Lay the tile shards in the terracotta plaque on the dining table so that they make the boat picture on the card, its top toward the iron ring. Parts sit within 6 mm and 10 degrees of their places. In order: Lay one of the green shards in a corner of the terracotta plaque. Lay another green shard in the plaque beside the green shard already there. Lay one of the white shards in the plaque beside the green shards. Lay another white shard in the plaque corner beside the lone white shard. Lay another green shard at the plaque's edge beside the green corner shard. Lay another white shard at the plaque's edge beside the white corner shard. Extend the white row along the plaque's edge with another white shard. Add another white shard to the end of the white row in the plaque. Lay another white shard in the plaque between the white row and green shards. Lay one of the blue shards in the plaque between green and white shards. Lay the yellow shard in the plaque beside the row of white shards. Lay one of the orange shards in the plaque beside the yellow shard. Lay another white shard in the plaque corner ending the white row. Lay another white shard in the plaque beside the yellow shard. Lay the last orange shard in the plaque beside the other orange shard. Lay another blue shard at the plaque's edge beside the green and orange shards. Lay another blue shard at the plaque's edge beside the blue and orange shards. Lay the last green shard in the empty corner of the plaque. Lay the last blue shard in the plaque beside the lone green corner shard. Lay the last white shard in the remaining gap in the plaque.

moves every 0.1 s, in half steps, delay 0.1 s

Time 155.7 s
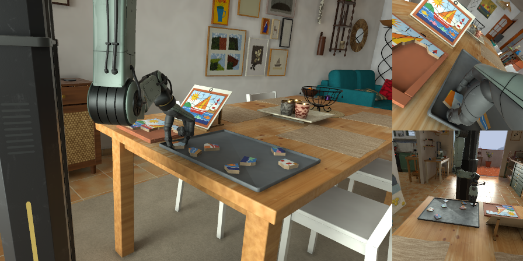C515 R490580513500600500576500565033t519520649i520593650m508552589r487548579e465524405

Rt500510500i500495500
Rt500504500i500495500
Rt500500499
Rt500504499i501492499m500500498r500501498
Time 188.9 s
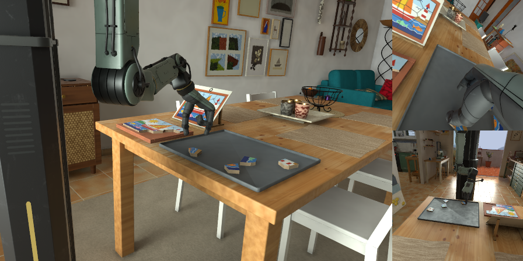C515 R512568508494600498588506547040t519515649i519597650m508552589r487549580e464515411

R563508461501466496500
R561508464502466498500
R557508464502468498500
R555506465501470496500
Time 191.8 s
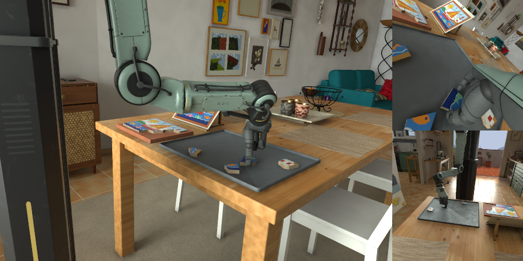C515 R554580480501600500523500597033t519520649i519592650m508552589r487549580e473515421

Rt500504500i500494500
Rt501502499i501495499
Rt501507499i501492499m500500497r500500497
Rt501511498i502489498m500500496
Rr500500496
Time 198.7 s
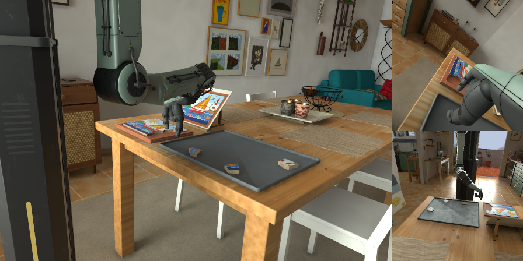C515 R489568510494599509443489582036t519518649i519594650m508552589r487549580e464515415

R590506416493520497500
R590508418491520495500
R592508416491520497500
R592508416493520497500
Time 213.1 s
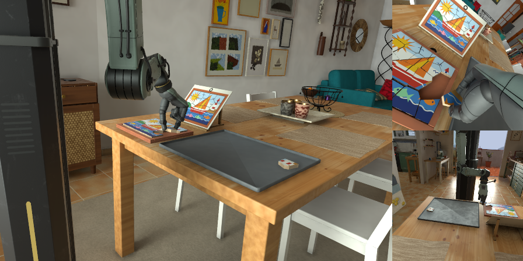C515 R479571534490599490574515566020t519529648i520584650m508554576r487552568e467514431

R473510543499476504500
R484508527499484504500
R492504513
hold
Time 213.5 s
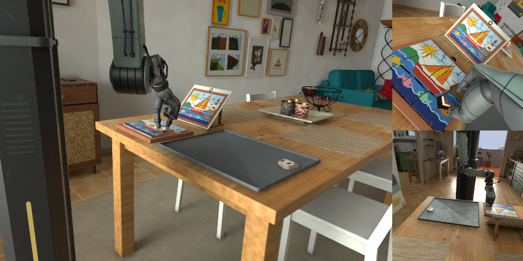C515 R472572544489598485557519580020t519529648i520584650m508554576r487552568e466512441

R502504500502500500500
hold
hold
R502510500
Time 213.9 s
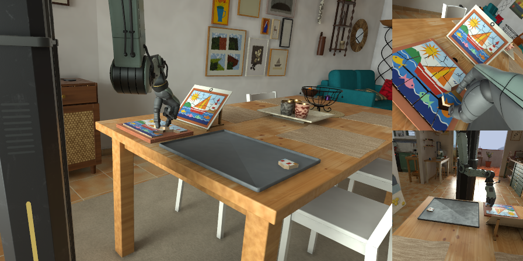C515 R471572544489598485557518580020t519529648i520584650m508554576r487552568e466513440

R500518498
R500520498
R500520500
R502518500
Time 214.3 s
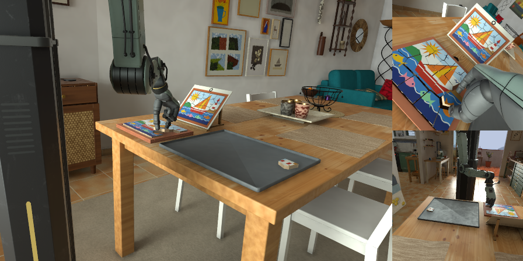C515 R471575544489598485557518580020t519529648i520584650m508554576r487552568e466513440

R502514502
R502510498
R499506496
hold
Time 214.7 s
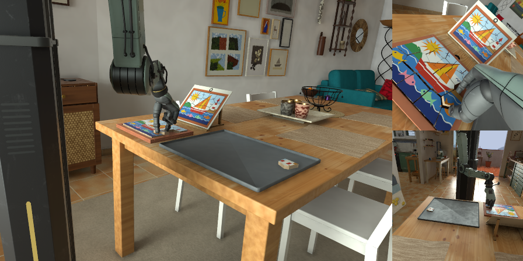C515 R471577543489598485557518580020t519529648i520584650m508554576r487552568e466513439

hold
hold
Rt501505499i501495499
Rt501500500i500499500
Rt500499500i500501500
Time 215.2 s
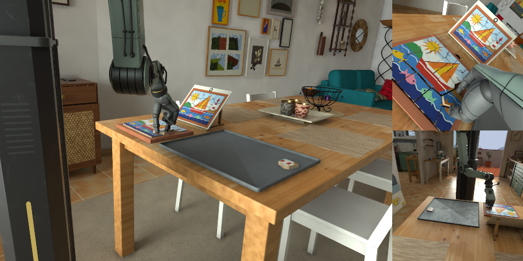C515 R471578543489598485557518580021t519528648i520584650m508554576r487552568e466513439

hold
Rt500499500i500501500
Rt500499500i500501500
Rt500497500i500502500m500499506r500498505
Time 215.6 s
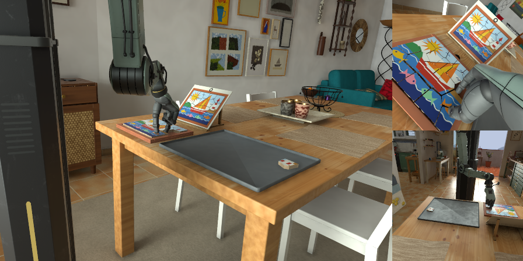C515 R471577543489598486557518580023t519527649i520585650m508554576r487552568e466513439

Rm500499507r500499506
R502500500t500496500i500503500m500500507r500499506
R502492500t500494500i500506500m500500507r500499506
R513484494500502500500t500492500i500508500m500500506r500498505
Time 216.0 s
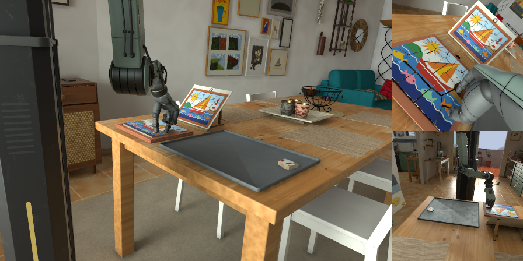C515 R471576543489598486557518580029t519523649i520589650m508553584r487550575e466513439

R530476485500504500500m500499505r500498505
R550476473502506500500
R569480462502508498500m500500502
R586486453502510498500
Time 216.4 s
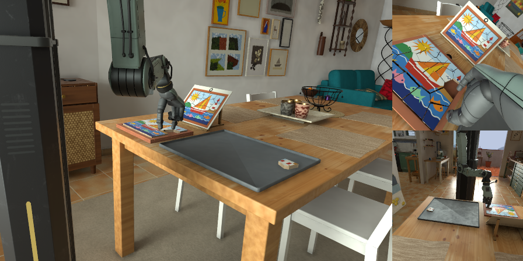C515 R481571537489599487561516577037t519517649i520595650m508552589r487548580e468514433

R599492447502512498500
R604496444503514495500
R604496444503514495500
R604498444501512496500
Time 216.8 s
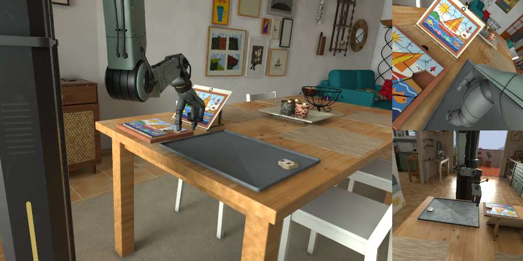C515 R503568525490599491569513571038t519517649i520595650m508553590r487548580e468515424

R604500444501512496500
R604502444503514493500
R604504444503514493500
R604504444501514496500
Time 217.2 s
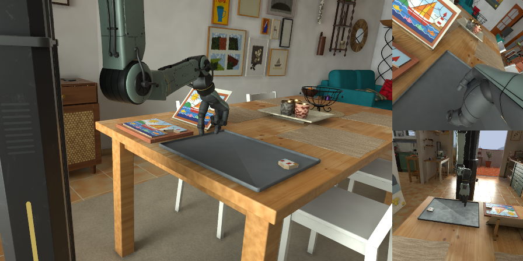C515 R523568513492599494575510565038t519517649i520595650m508553590r487548580e468515421

R606504444501514496500
R607506446501512494500
R604508444501512494500
R604508444501514494500
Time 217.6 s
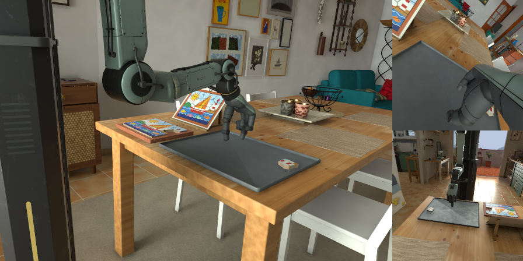C515 R546568501494600497581507558038t519517649i520595650m508553590r487548580e469515421

R605510446501514494500
R607512446501514494500
R606516444501514494500
R597520450501512494500
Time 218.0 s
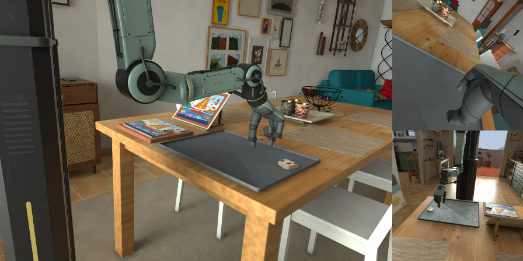C515 R572570486497600499588503548038t519517649i520595650m508553590r487548580e477514425

R582520458501510494500
R562516470501508496500
R541514481
R525510492500502498500
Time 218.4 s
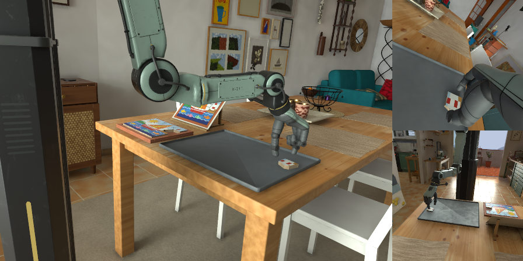C515 R585573478499600500590500543038t519517649i520595650m508553590r487548580e484513427

hold
hold
hold
R502518502
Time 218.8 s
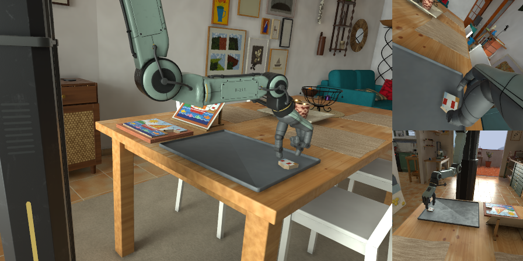C515 R586573478500600500591500543038t519517649i520595650m508553590r487548580e485513427

R502530502
R503532504
R502528502t500502500i500499500
R502520502t500504500i500497500m500500499
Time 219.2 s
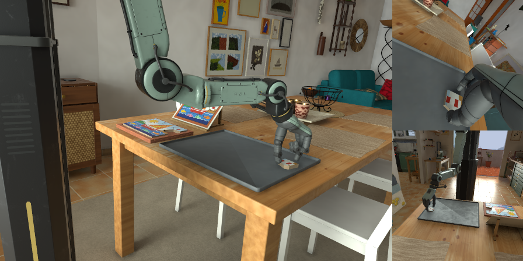C515 R587579478500600500590500543038t519517649i520595650m508553590r487548580e486513427

R502514502t500501500i500499500m499500500
R502508502t500503500i500497500
Rt500499500i500501500
Rt500501500i500499500
Rt500504500i500496500m501500500
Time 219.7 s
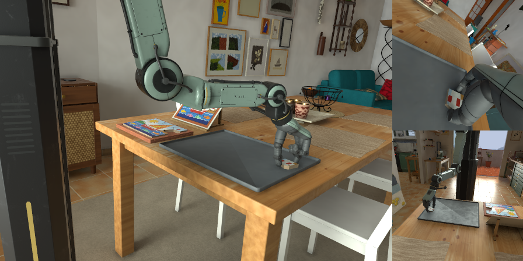C515 R586580478500600500590500543034t519519649i520593650m507553590r487548580e486513427

Rt500508500i500492500
Rt500501500i500497500
Rt500504500i500497500m500500499r500500499
Rt501507499i501493499m500500496r500500497
Rt501511498i501491498r500500496
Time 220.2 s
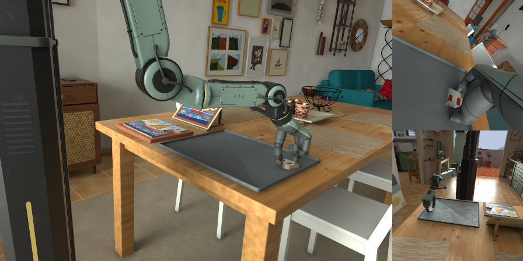C515 R586580478500600500590500543029t519523649i520589650m508553589r487548580e486513427

Rm500500496
Rt501511498i501490498m500500496r500500496
Rm500500496
Rt500510499m500500496r500500497
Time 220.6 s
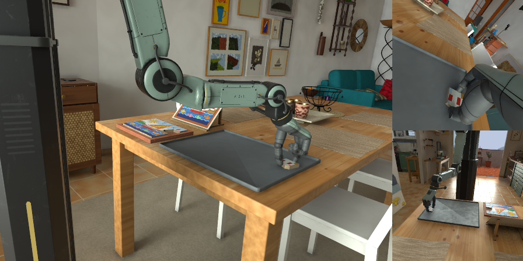C515 R586580478500600500590500543026t520525648i520588649m508553583r487548574e486513427

R502502500m500500496r500501497
R502492502498502500500
R497482505i501490499m500500497r500501497
R482470515500508500500t501510498m500501497r500501497
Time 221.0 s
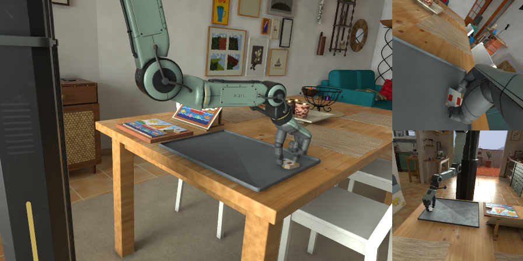C515 R586578478500600500591500542026t519525649i520587649m508553579r487549571e485513427

R464466526500516500500
R444470540500522500500
R427478550500528502500r500502499
R418488556499532504500
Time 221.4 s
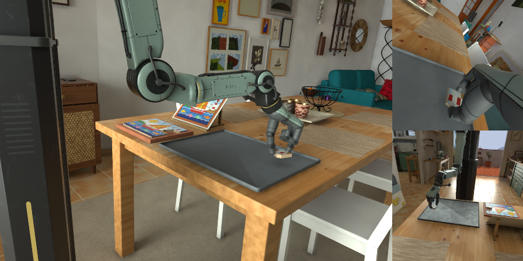C515 R576571485500600500596500529026t519526649i520588650m508554576r487550568e477514426

R417494560498534502500
R415498561498534502500
R413500561501534504500
R409500564501536504500
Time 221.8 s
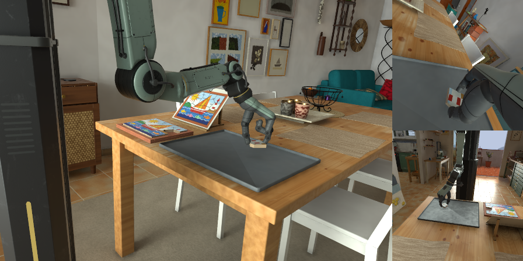C515 R559569496500600499600500507026t519525648i520588650m508554576r487552568e474514427

R406502566501538504500
R402504569501538504500
R400504571499538506500
R399504573499540506500
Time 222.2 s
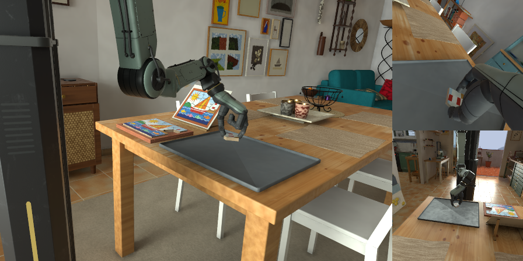C515 R535568513499600501597502474026t519525648i520588650m508554576r487552568e474513439

R397506574501540506500
R394510572501540506500
R396510572499540506500
R398510571499540506500
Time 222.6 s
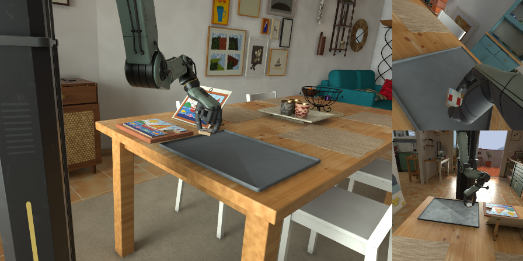C515 R515569526498600503586503449026t519525648i520588650m508554576r487552568e473509453

R406510566501538504500
R411512561501534504500
R418512558501530506500
R430510552501528506500
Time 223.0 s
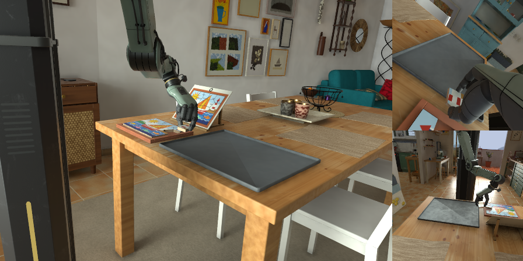C515 R491571542498600504565505424026t519525648i520588650m508554576r487552568e468495479

R447508537501520504500
R467506524501512504500
R484506515501506504500
hold
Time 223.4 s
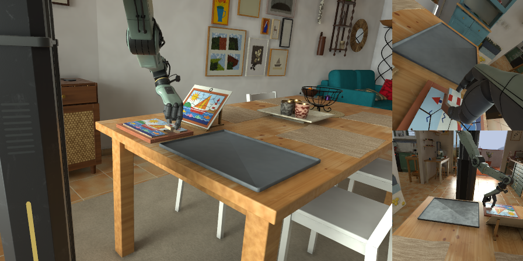C515 R481572549497600505554506416026t519525648i520588650m508554576r487552568e465487489

hold
hold
hold
hold
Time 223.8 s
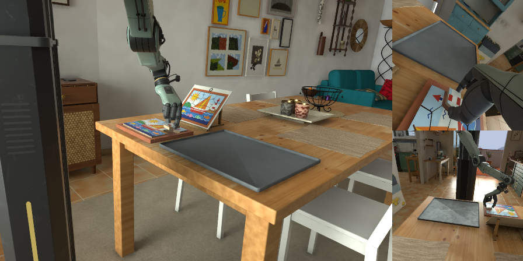C515 R481572549497600505554506416026t519525648i520588650m508554576r487552568e465487489

R503504504
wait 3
R501508504
R501514504500502502500
R501518504
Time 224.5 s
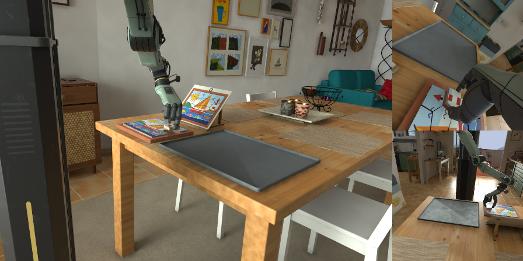C515 R480573550496600506554507416026t519525648i520588650m508554576r487552568e466486490

R501520504500500500500
R500520502
R501516504
R501510504
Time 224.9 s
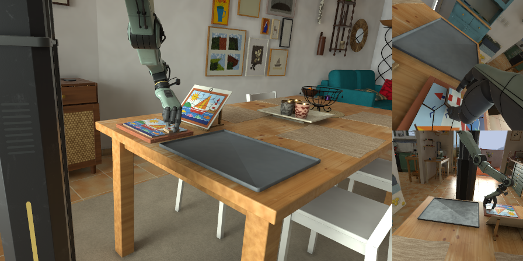C515 R480576550496600506554507416026t519525648i520588650m508554576r487552568e465483492

R501506504
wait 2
Rt500507499i501492499
Rt500502500i500497500
Rt500499500i500501500
hold
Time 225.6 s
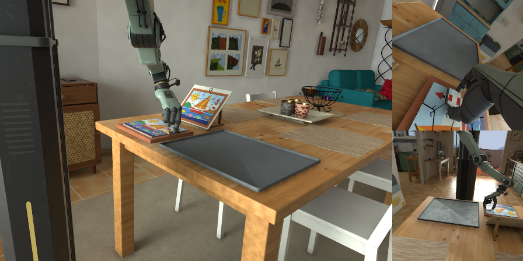C515 R480576550496600506554507416027t519525649i519588650m508554576r487552568e465483493

Rt500499500i500501500
Ri500501500
R501506504t500496500i500503500m500499506r500498505
Rm500498509r500499506
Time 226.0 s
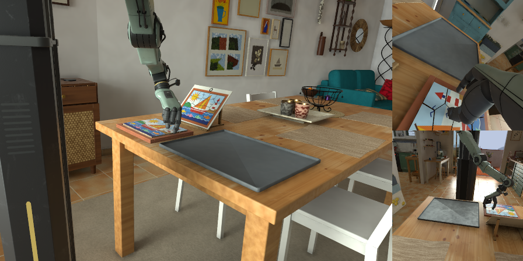C515 R480576550496600506554507416029t519523649i519590650m508553577r487551568e465483493

Rm500498509r500499506
Rm500500507r500499506
R503500504t500499500i500501500r500499505
R503482504t500495500i500505500m500501503r500498505
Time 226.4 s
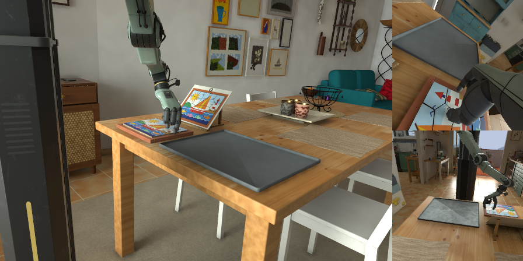C515 R480576550496600506554507416032t519520649i520592650m508552588r487549577e465483492

R507462505500498500500t501492500i500508500r500499503
R520444513500488500500t501490500i500510500
R536436520500478500500
R554442530498466500500
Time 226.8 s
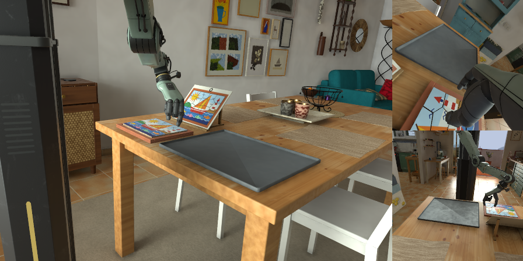C515 R483566552496600506559507419045t520512649i519601650m508553589r487548580e466487488

R570458533498454498500
R580476529499446496500
R582492521499440496500
R581498509499438496500
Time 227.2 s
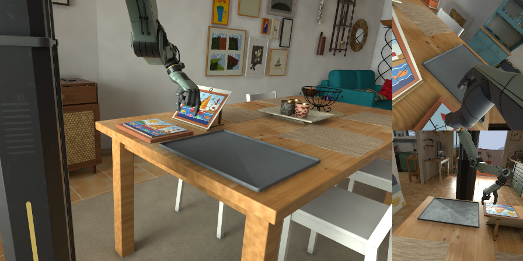C515 R500557558495600502587506451049t520510649i519603650m508553589r487548580e471492483

R575500498502436498500
R570502482502436498500
R566504469501438496500
R562504457501438496500
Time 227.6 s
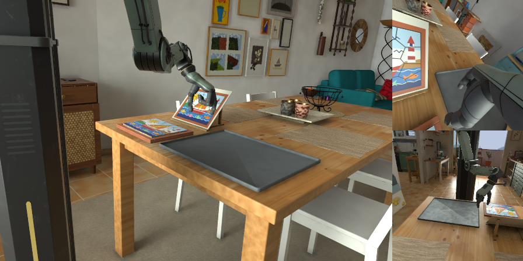C515 R514556555495600500599505491049t520510649i519603650m508553589r487548580e474500472

R556506446501438496500
R548508433501440496500
R543510426502442498500
R536510423504448497500
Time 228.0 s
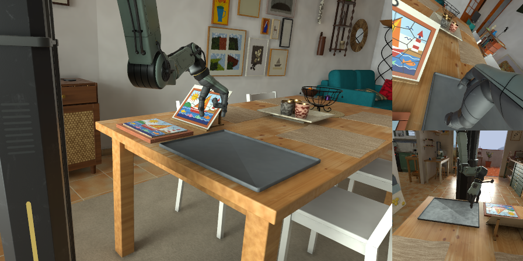C515 R525557542498600499593503537049t520510649i519603650m508553589r487548580e476510450

R529510420504452497500
R525510419502454498500
R523510417500458498500
R518510422500462498500
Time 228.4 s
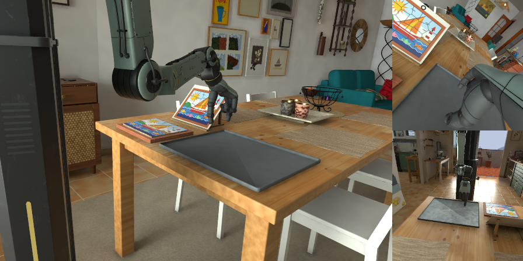C515 R531558521499600500571500571049t520510649i519603650m508553589r487548580e471515425

R513510441500472500500
R508508464500484500500
R506506485
R504506497498498500500
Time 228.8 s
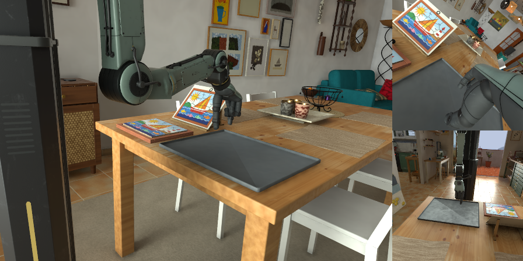C515 R533559512500600501560499580049t520510649i519603650m508553589r487548580e467515419

hold
hold
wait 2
R502502500
R502502498
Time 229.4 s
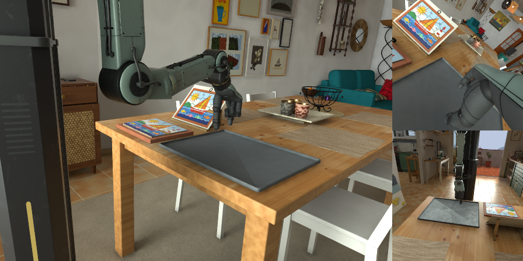C515 R533559512500600500559500580049t520510649i519603650m508553589r487548580e467515420

hold
hold
hold
hold
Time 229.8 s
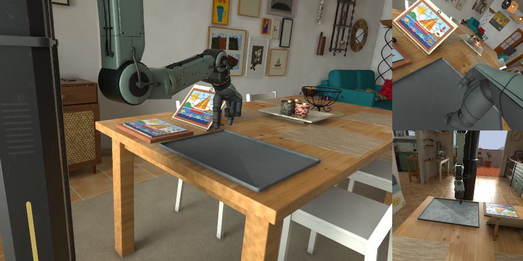C515 R533559512500600500559500580049t520510649i519603650m508553589r487548580e467515420

hold
R502504502
hold
hold
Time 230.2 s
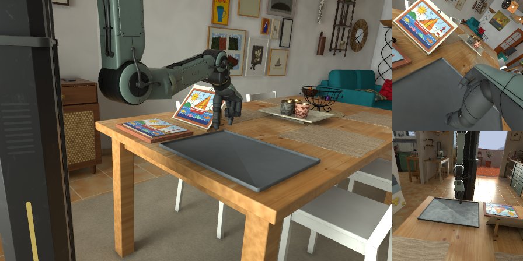C515 R533559512500600500559500580049t520510649i519603650m508553589r487548580e467515420

hold
hold
hold
hold
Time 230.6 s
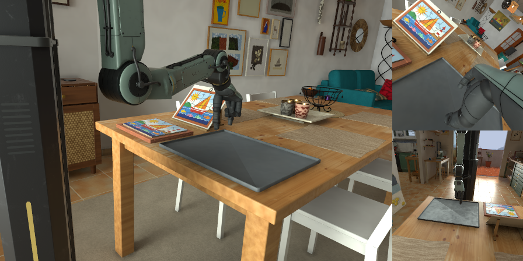C515 R533559512500600500559500580049t520510649i519603650m508553589r487548580e467515420

done
